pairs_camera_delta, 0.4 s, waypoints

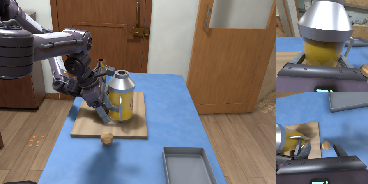R -109 71 889, 39 78 48, 0 53 -85, 76. L -72 46 1062, 95 31 -3, -17 44 -88, 102. Base. Camera 613, 5 -89 -46

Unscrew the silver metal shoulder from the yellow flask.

R: position x=+40 y=-93 z=+10 rotation rx=+2.2 ry=+14.8 rz=+21.2 | L: position x=+0 y=+0 z=+0 rotation rx=-0.1 ry=+0.1 rz=-0.1 grip=-10 | base forward=+0 left=+0 turn_left=+0.0
